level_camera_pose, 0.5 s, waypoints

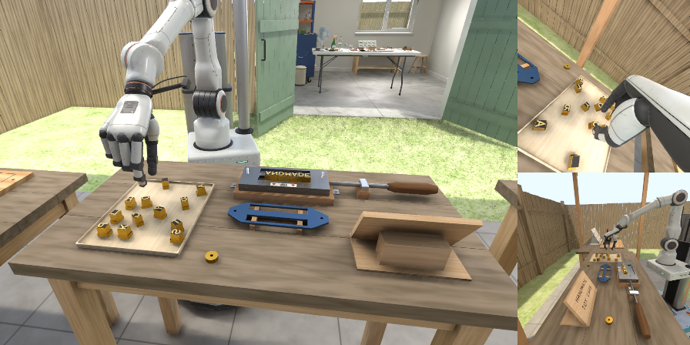R -283 347 641, 1 100 -6, -6 -6 -100, 22, tips 21 36 176, 22 97 178, 9 62 105, -14 58 94, -30 56 84. Base. Camera 1294, 0 47 88, 100 1 0
R429587410501600494494494400022t500500500i500500500m500500500r500500500l500500500 B500500500

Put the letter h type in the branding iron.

R415593407500600494495494400022i499500500m500501500r500500499l500499500
